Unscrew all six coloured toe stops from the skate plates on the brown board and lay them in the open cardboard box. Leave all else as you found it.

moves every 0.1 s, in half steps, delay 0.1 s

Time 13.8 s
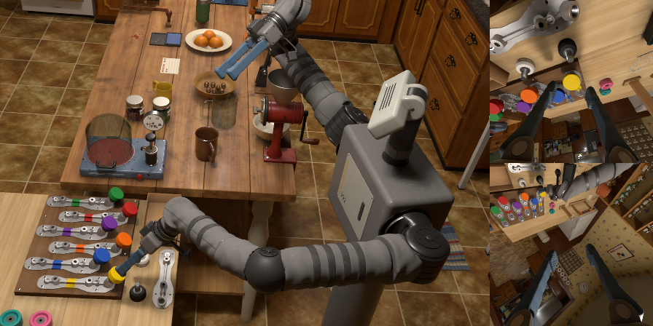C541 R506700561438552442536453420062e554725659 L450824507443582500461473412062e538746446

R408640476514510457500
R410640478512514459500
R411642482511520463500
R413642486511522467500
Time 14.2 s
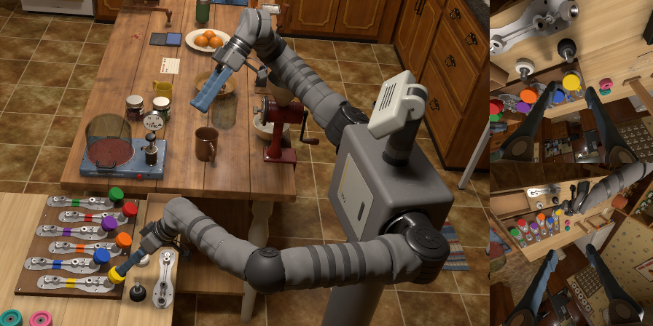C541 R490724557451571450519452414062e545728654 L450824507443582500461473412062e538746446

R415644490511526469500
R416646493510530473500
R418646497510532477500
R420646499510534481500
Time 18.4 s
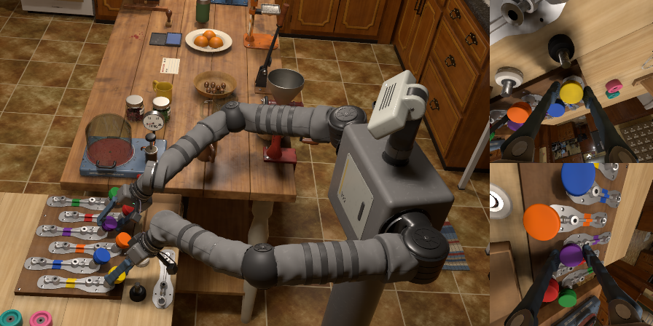C541 R427837556443582500421445472047e519770618 L441837507443582499457469415046e537754455

R498498500578386501500e494472499 L500500500578388501500
R498498500586376502500e492470499 L500500500584378501500
R498498500586374502500e494472499 L500500500586376502500
R498498500586376502500e494472497 L500500500586376502500
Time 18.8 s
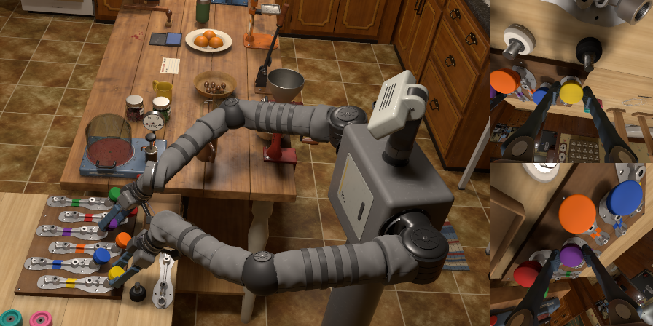C541 R427837556443582500454468417046e518766618 L441837507443582499512508401045e537759453

R498498500586376502500e494474497 L500500500586376502500
R498498500586376502500e494474497 L500500500586376500500e506534497
R498498500586376502500e494474497 L500500500586378502500e504516500
R498498500586376502500 L500500502586378502500e500502500
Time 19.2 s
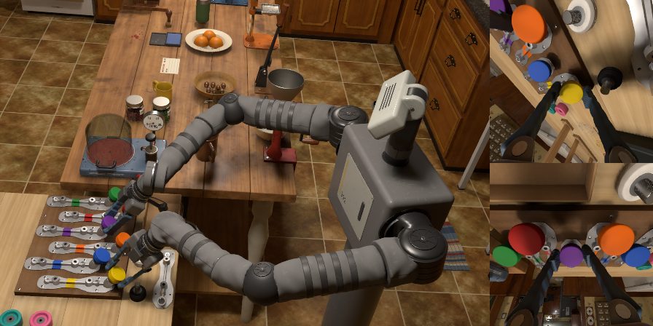C541 R427837556443582500524516404046e517762617 L441837507442582499570549448045e539766452

R500496500586376502500 L500500502586376502500e500500500
R500496500586376502500 L500498502586376502500e500500500
R500496500586376502500 L500498502586376502500e500500500
R500496500586376502500 L500498500586378502500e500498500
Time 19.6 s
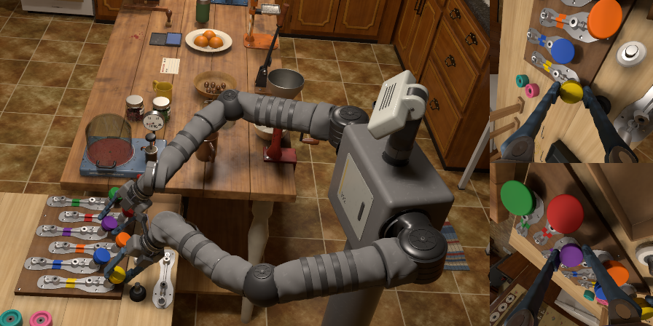C541 R427837556443582499576553461046e516758617 L441837507443582499577555533045e539767452

R500494500586376502500 L500498500586378502500e500502498
R500494500586376502500 L500496500586376502500e500502498
R500494502586378502500 L500496500586376502500e500500498
R500494502586378502500 L500496500586376502500e500498498
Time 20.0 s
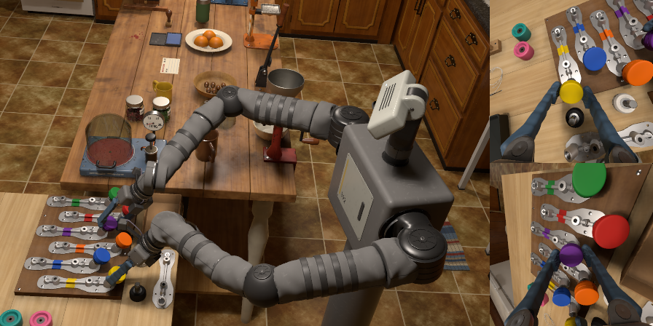C541 R427837556443582499572551546046e515754616 L441837507443582499528521594045e539767452

R500492502586378502500 L502496500586376502500e500496498
R500492500588376502500 L502494500586376502500e500500498
R500492500588376502500 L502494500586376502500e500500498
R500492500586376502500 L502494500586376502500e500496498
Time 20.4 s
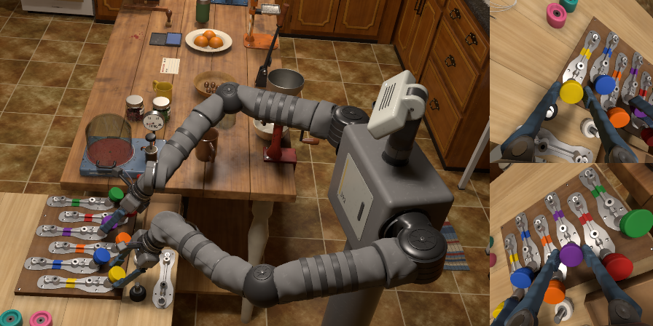C541 R427837556443582499517513598046e515750614 L441837507443582499459472587045e539767452

R500492500586376502500 L502494500586376502500e498492498
R500492500586376502500 L502494500586376502500e500502498
R500492500586376502500 L502494500586376502500e504520496
R502492500580384503500 L502494500580384501500
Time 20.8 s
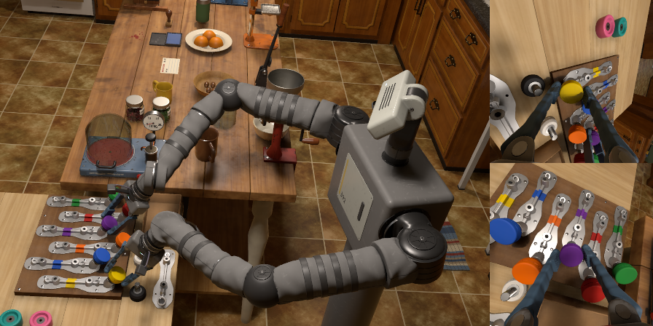C541 R427837556443582499449465578046e514746612 L441836507443582499419444517045e539767451

R502492500558416501500 L502494498558416501500
hold
hold
hold
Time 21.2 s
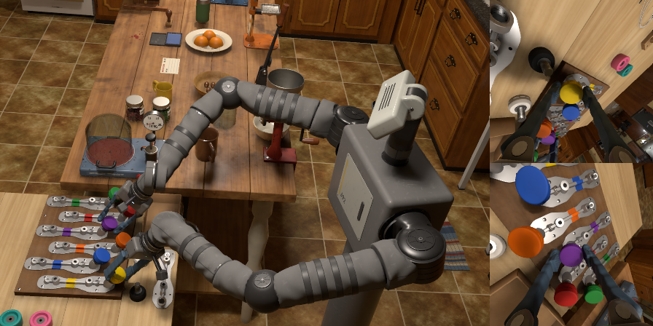C541 R427837556443582500420445525046e514743611 L441836507443582499427449454045e540772451

hold
L504496498500500500500
R502492500500500502510 L504496498498502500510
R502492500498504502500 L504496498496504500509
R502492500480526500500 L502496500480528500500
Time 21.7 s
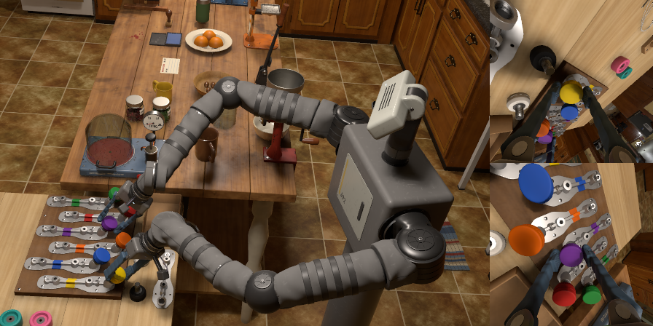C541 R427837556443582500420445523046e514743611 L441836507443582500428450452045e540772451

R500492498454564500500 L502500500454566498500
R500494498430598500500 L500502500432598498500
R504504500418618499500 L500502500418616499500
R502508502414624498500e503522508 L500502500414624498500
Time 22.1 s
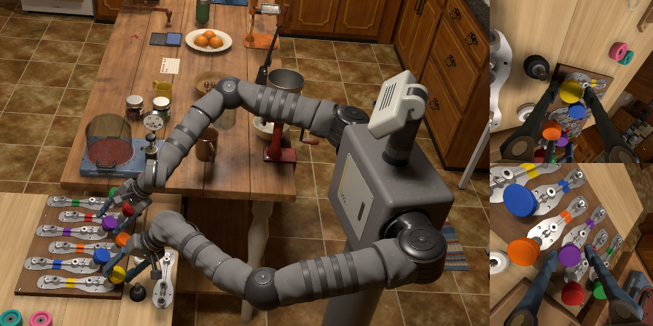C541 R427835555443582499432453556056e514745612 L441836507443582499419443487055e539769451

R502506502414626498500 L500502500412626498500
R500502500412626498500 L500502500412626498500
R500504500412626498500 L500502500412624498500
R498502500412626500500 L500500500412624498500
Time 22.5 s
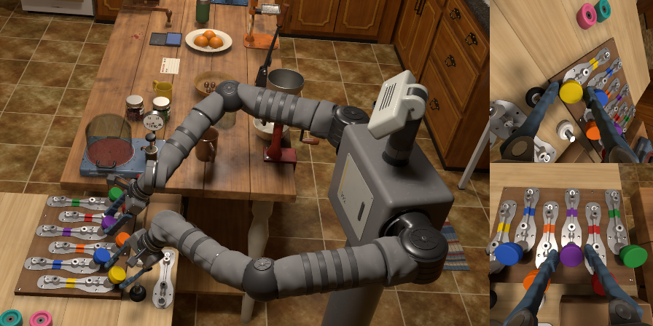C541 R427836556443582499493496600056e514749614 L441836507443582499440459569055e538761452

R500502500414624500500e503522506 L500500498414626498500
R500502500414624500500e503520506 L500502498414626498500
R500502500412626498500e503520506 L500502500414626498500
R500502500412626498500e503524506 L500500500412626498500
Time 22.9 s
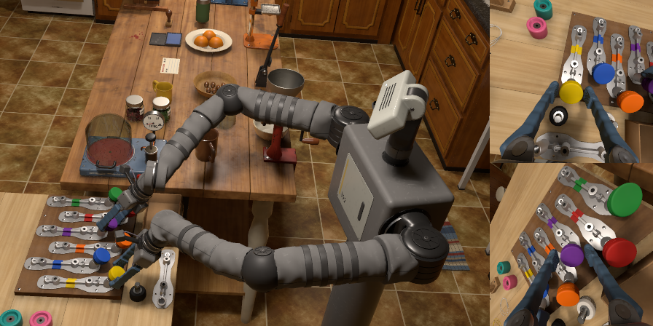C541 R427836556442582499559542569056e515753615 L441836507442582499506505600055e537755454

R498502502412626498500e503524506 L498500500412624498500
R500500500412626498500e505524507 L498498500412624498500
R500500500412626500500e505524507 L500500500412626498500
R500500500412626500500e505524507 L500500498412626498500
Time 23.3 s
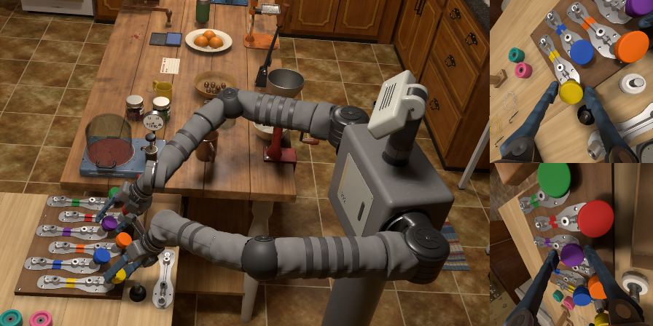C541 R427836556443582499581556486056e516757616 L441836507442582499567548556055e536749458

R500502498412624500500 L500500500412626498500e499484510
R500500500412624498500 L500500500412626498500e499490506
R500500500412624498500 L500500500412624498500e500498500
R500498500412626498500 L500500500414624498500e500500498
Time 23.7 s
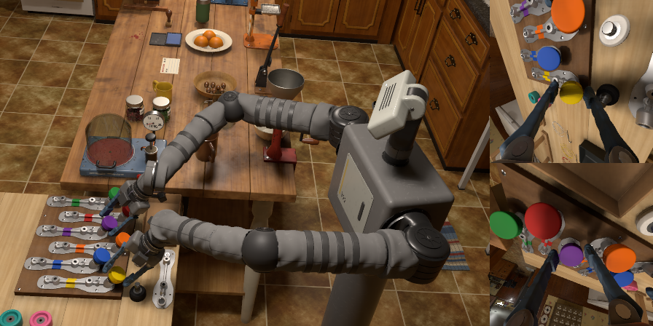C541 R427837556443582499543529414056e517761617 L441837507443582499578555470055e536746460

R500500502412626498500 L500500500414626498500e500500500
R500500500412626498500 L500500500412626498500e500498500
R500502500412626498500 L500498500412626500500e500498502
R500500500412626500500 L500500500412626500500
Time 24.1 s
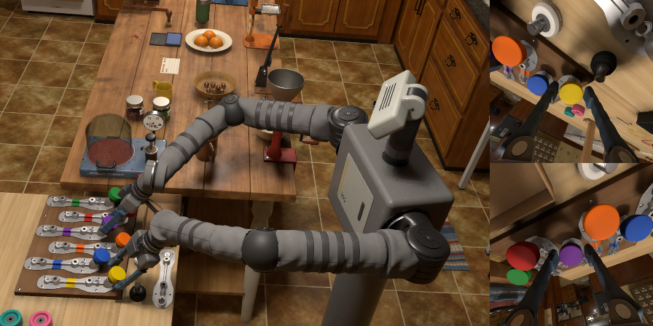C541 R427836556443582499472479406056e518765618 L441837507443582500530521407055e536745460

R500500500414626500500 L500500500412626498500
R500500500428604500500 L500500500428604500500
R500500500456564500500 L500500500454564500500
R500500500480528500500
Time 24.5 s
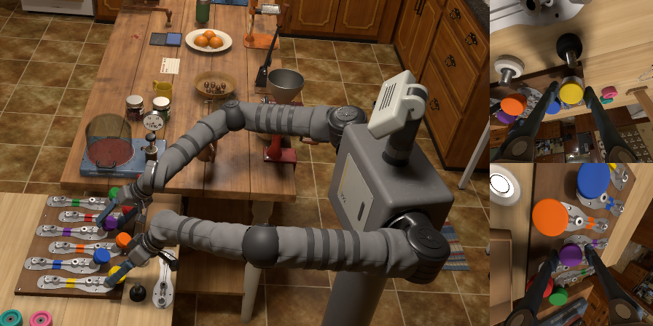C541 R427836556443582499423446466056e519770618 L441836507443582500461473412055e536743461

L500500500
hold
hold
R500502500502498500481 L500500500502498498482
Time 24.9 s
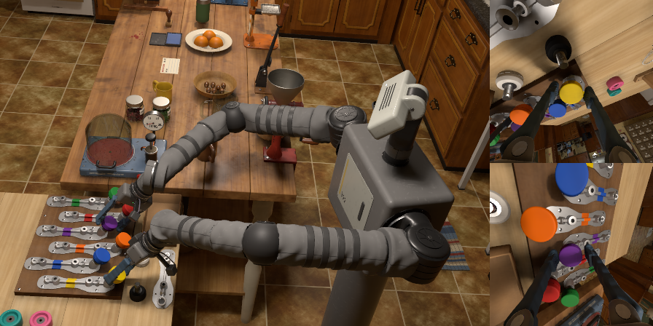C541 R427836556443582499420444481056e519771618 L441836507442582499451465420055e536743462

R500502500504494500500 L500500500504494498500
R500500500510486501500 L500500500510486499500
R500500500520472500500 L500500500520472502500
R498498500540442502500e496480500 L500500500540442502500
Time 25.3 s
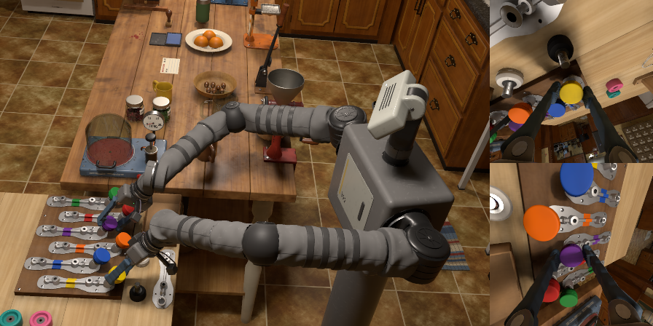C541 R427837556443582499421444475047e519771618 L441836507443582499455468417046e536743462

R498498500562410501500 L500500500562410501500
R498498500578388501500 L500500500578388501500
R498498500584380501500 L500500500584380501500
R498498500586378502500 L500500500584378501500
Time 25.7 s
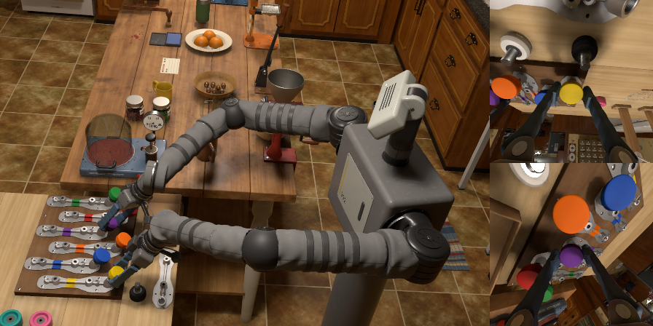C541 R427837556443582499448463423046e518768618 L441836507443582500503502400046e536745460

R498496500586376502500e492470497 L500500500586376500500
R498496500586376502500e492468497 L500500500586376500500
R498496500586376502500e492468495 L500500500586376500500
R498496500586376502500e494472495 L502500500586378502500
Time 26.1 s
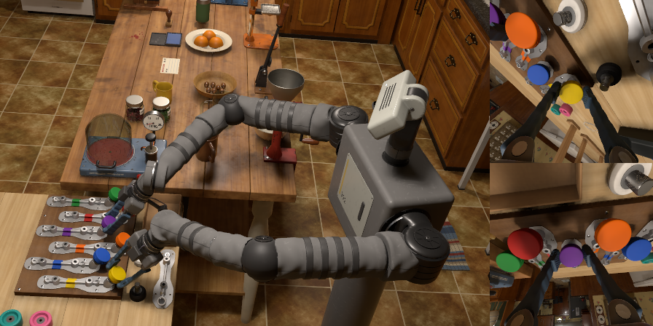C541 R427837556443582499515510402046e517763618 L441836507442582499565545439046e536750457

R498496500586376502500e494474495 L502498500586378502500
R500496500586376502500e494474495 L502498500586378500500
R500496500586376502500e496474496 L502498502586376500500
R500494500586376502500e496474496 L502498500586376500500
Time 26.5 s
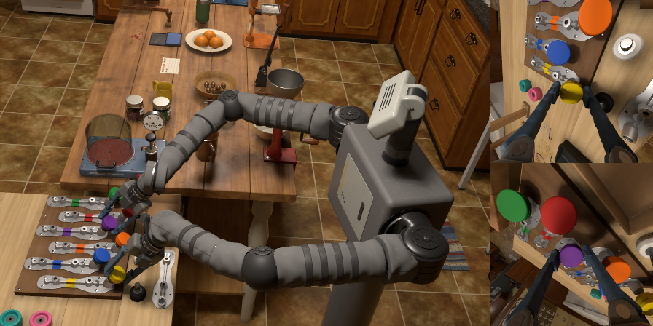C541 R427837556443582499572550451046e516759617 L441836507443582499580556522046e537755454

R500494500586376502500e496474496 L502496500588376502500
R500494500586376502500e497474494 L502496500586378502500
R500494500586376502500e497474494 L502496500586378502500
R502494500586376502500 L502496500586378502500
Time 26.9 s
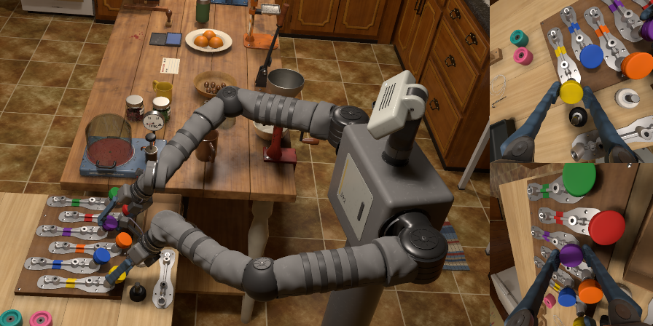C541 R427837556443582499576553536046e515755616 L441836507443582499537527589046e538762452

R502494500586376502500 L502494500586376502500e505520494
R502492500586378502500 L502494500586376502500e502510496
R502492500586378502500 L502494500586376502500e500498496
R502492500586376502500 L504494500586376502500e500496496
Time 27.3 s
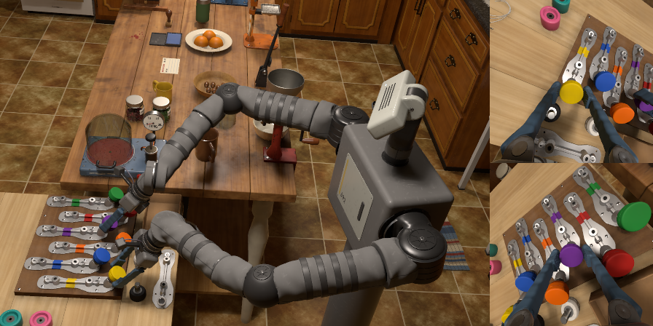C541 R427837556443582499526518595046e515751615 L441836507443582499467478592046e539767451

R502492500586376502500 L504494500586376502500e500496496
R502492500586376502500 L504494500586376502500e500496496
R502492500586376502500 L504494500586376502500e500500496
R502492500586376502500 L504494500586376502500
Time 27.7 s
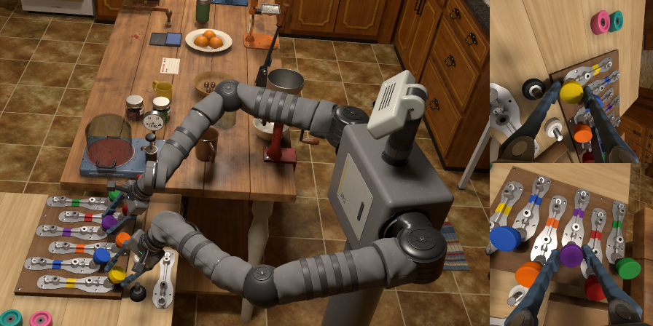C541 R427836556443582500456470585046e514747613 L441836507443582500421445527046e539767451

R502492500580384501500 L504494500580384501500
R502492500558416501500 L504494498558418501500
L504494498530456501500
hold
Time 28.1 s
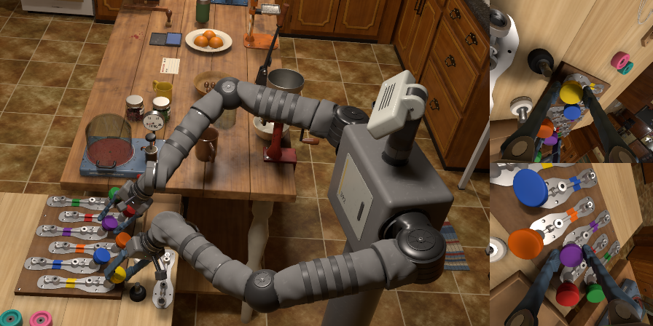C541 R427836556443582500421445527046e514744612 L441836507443582500426448456046e540771451

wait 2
L504494500500500500500
R502492500498500500510 L504494500498502500510
R502492500498504500500 L504494500496504500509
R502492500482526500500 L504494500480528500500
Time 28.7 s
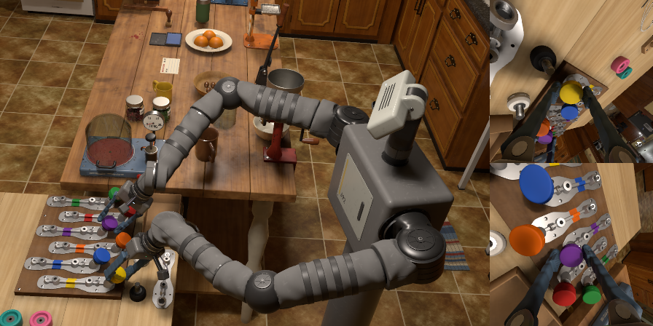C541 R427836556443582499420444523046e514744611 L441836507443582500428450452046e540772451

R502492500454564500500 L504496500454566500500
R502494500430598500500e503510510 L500502500430600500500
R504502500418618499500 L500502500418616499500
R502508500414624498500 L498502500414622498500
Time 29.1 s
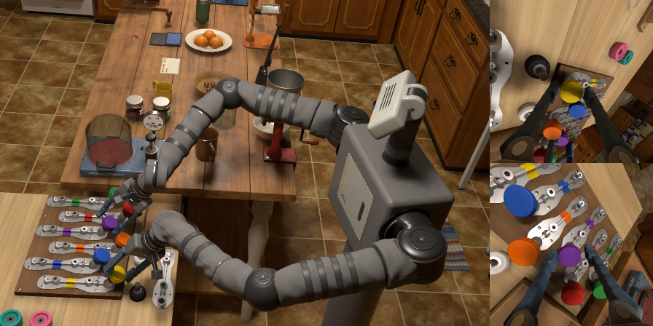C541 R427835556442582499432453556056e514745613 L442835507442582499419443487055e539768451

R502506500412626498500 L500502498414624498500
R500504500412626498500 L500502498412626498500
R500504500412624498500e503522508 L500502500412626498500
R498502500412624500500e503520508 L498500500412626498500
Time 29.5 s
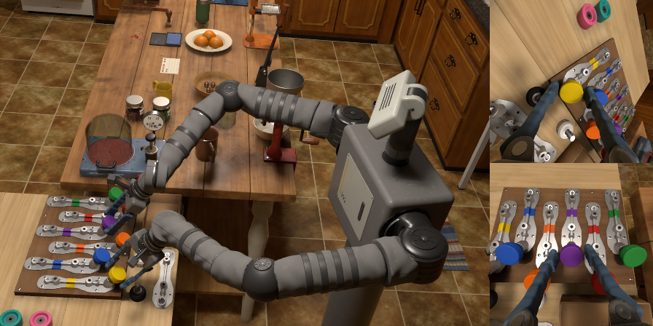C541 R427836556443582499493496600056e515749614 L441836507442582499440458568055e538761452

R500502502412626500500e503520508 L498500500412624498500
R500502500412626498500 L500500500412624498500
R500502500412626498500 L500502500412626498500
R500502500412626498500 L500500498412626498500
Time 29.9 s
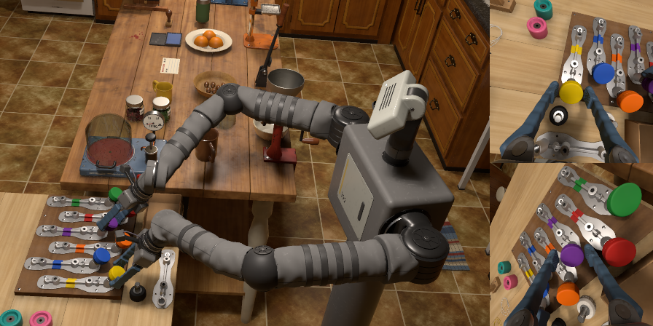C541 R427836556443582499559542569056e515752616 L441836507443582499506505600055e537754455

R500502500414626498500 L498500498412626498500
R498500500414626498500e504520504 L500500500412626498500
R500500500412624500500e504520504 L500500500414624498500
R500500500412624500500e505520507 L500500500414624498500
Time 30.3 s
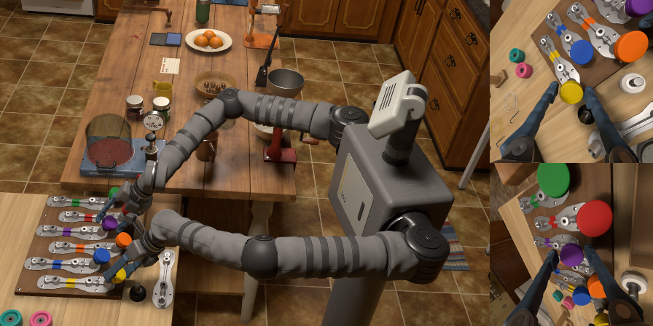C541 R427836556443582500581556486056e516757617 L441836507442582499568548556055e536748457

R500502500412626500500e505524507 L500500502412624498500e499482512
R500500502412626498500e506524505 L500500500412626498500e499492506
R500500500412626498500e506524505 L500500498412626498500e500498502
R500500500412626498500e506524505 L500500500412626498500e500502498
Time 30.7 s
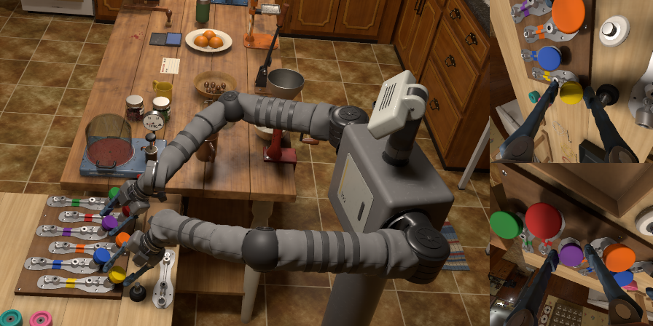C541 R427836556443582499542529414056e517761618 L441836507442582499578555470055e536745460

R500500500412626498500 L500500500412626498500e500498502
R498500502412626500500 L500500500412626498500e500502500
R500500500412626500500 L500500500412626498500e500496502
R500500500412624500500 L500500500412626498500
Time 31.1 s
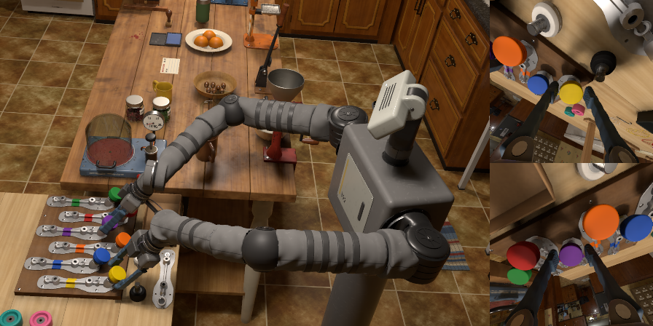C541 R427836556443582499471479406056e517765618 L441836507443582499530520407055e536745460

R500500500412624500500 L500500500412624500500
R500500500428602500500 L500500500428602500500
R500500500456564500500 L502500502456564500500
L500500500
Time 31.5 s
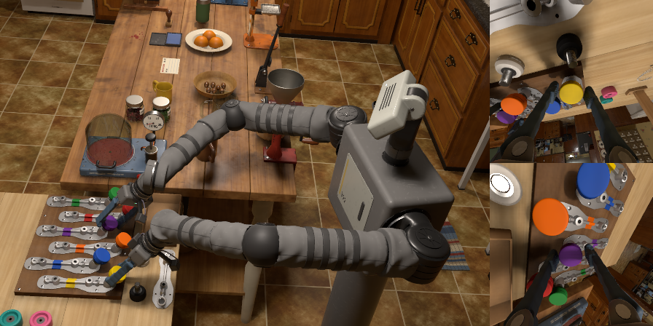C541 R427836556443582499423446466056e519770619 L441836507442582499462472412055e536743462

R500500500494510499500 L500500498494508499500
hold
hold
R500500500502498500481 L500500500502498500482
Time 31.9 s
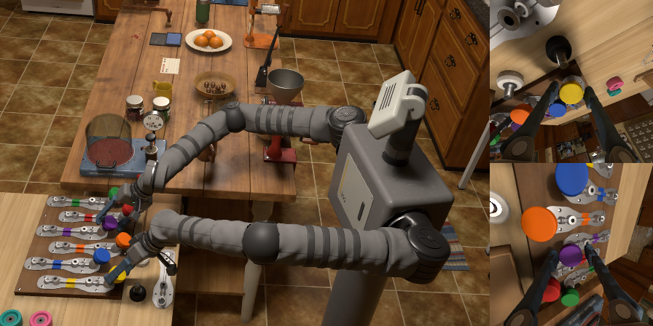C541 R427836556443582499420444481056e519771618 L441836507443582499451465420055e536742462

R500500500504494500500 L500500500504496500500
R500500500510486501500 L500500500510486499500
R500500500520472500500 L500500500520472500500
R498498500542440502500e496480500 L500500500540440500500e499518486
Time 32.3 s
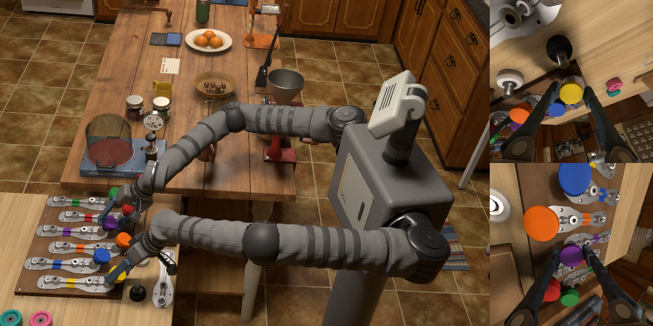C541 R427836556443582499420444477046e519771618 L441836507443582500453467418047e536742462

R498498500562410501500e494474501 L500500500562410501500e500532476
R498498500578388501500e494470499 L500500500578388501500e500538472
R498498500584380501500e494472499 L500500500584380501500
R498498500586376502500e494474499 L500500500586378502500
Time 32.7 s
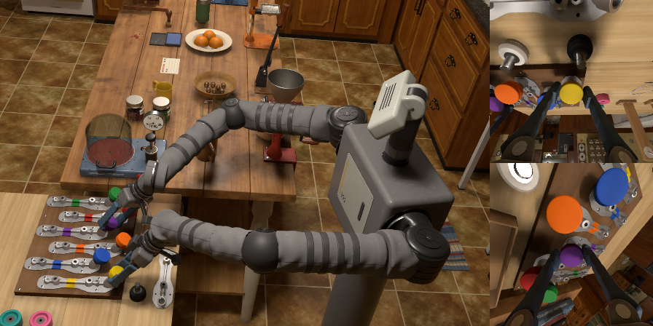C541 R427836556443582500441458431046e518767618 L441836507443582500494496400046e536746459

R498498500586376502500e494474497 L500500500586378502500
R498498500586376502500e494474497 L500500500586378500500
R498498500586376502500e494474497 L500500500586378500500
R498498500586376502500e494474497 L500500500586376500500e503528488
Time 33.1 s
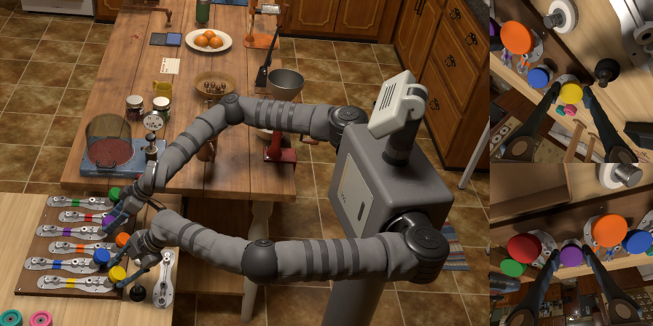C541 R427836556443582499506503400046e517763618 L441836507442582499559541431046e536752455

R498496500586376502500e494474495 L500498500586376500500
R500496500586376502500e494474495 L500498500586376500500
R500496500586376502500e496474496 L502498500586378502500
R500496500588376502500 L502498500586378502500
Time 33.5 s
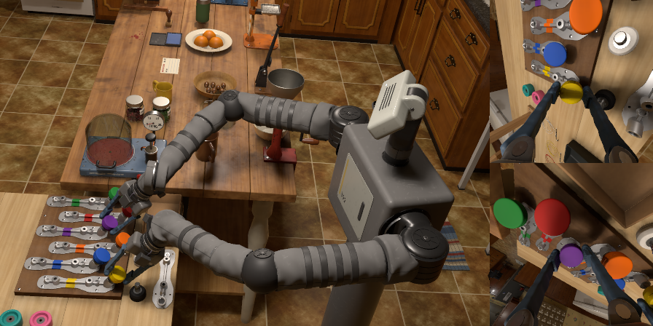C541 R427836556443582499566546441046e516759617 L441836507442582499581557511046e537757453

R500496500586376502500 L502498500586378502500
R500494500586376502500 L502496500588376502500
R500494500586376502500 L502496500588376502500e507536493
R500494500586376502500 L502496500586376502500e505520494
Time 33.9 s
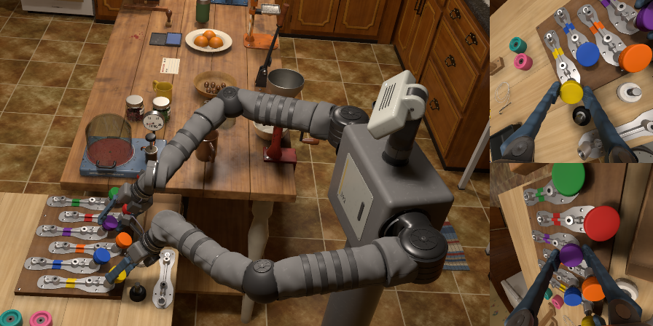C541 R427836556443582499579556525046e516755617 L441836507443582499544532584046e538764452

R502494500586376502500 L502496500586378502500e502504496
R502492500586376502500 L502496500586378502500e500500496
R502492500586376502500 L502494500586378502500e500498496
R502492500586376502500 L504494500586376502500e500498496
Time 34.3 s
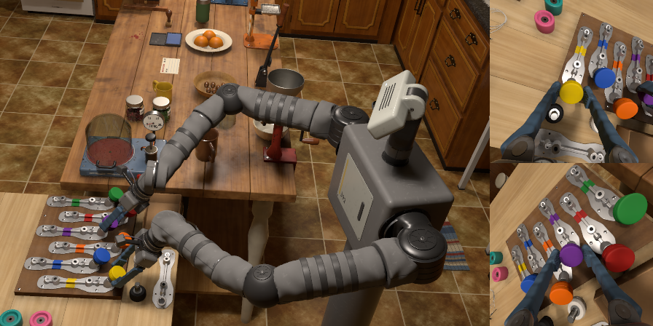C541 R427836556443582499534525591046e515751615 L441836507443582499475484595046e539767451

R502492500586376502500 L504494500586376502500e500496496
R502492500586376502500 L504494500586376502500e500496496
R502492500586376502500 L504494500586378502500e502506496
R502492500586376502500 L504494500586378502500e504520496
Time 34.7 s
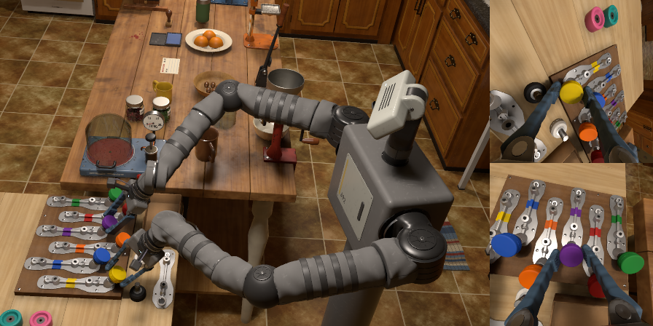C541 R427836556443582499464476590046e514747614 L441836507443582499424447538046e539767451

R502492500582384501500 L504494500582384501500
R502492500558416501500 L504494500558416501500
hold
hold
